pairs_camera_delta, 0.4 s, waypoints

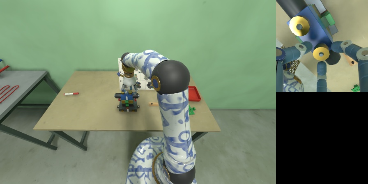R -54 -5 713, -1 66 75, 90 -33 30, 38, tips 0 -27 146, 23 13 146, -24 13 146. Base. Head 0 48. Camera 732, 0 -67 -74

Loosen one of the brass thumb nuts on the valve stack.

position x=+0 y=+1 z=+0 rotation rx=-0.3 ry=+32.7 rz=+36.9 index index_x=-1 index_y=+0 index_z=+0 middle middle_x=-1 middle_y=+0 middle_z=+0 | base forward=+0 left=+0 turn_left=+0.0
